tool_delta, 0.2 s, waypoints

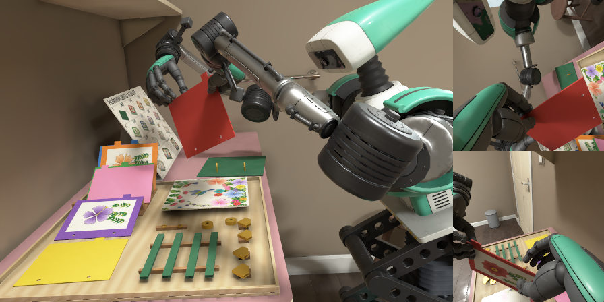R -129 103 951, 46 76 -46, -63 -8 -77, 30, tips 15 25 125, 21 69 125, 4 71 125, -12 70 122, -28 72 109. L -38 87 868, -54 49 68, -78 0 -62, 0, tips 15 -45 122, 21 -56 126, 4 -57 124, -12 -56 121, -27 -56 108. Base. Camera 385, -2 26 97, 100 7 0

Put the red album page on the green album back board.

R500500522500500500492t500505500i500495500m500496500r500495500l501495500 L500500500500500500500t505473485i497528484m500505498r501505498l501500500 B500500500
